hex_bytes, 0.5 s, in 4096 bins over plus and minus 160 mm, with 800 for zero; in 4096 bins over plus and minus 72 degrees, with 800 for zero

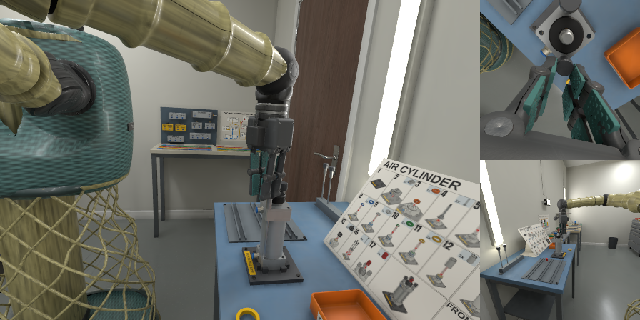R 62 158 440, 0 100 0, 64 0 -77, 20. Base. Camera 376, 1 22 97, 100 -6 0

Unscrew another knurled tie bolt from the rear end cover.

8648B07FC7FC7F8212E95800800800
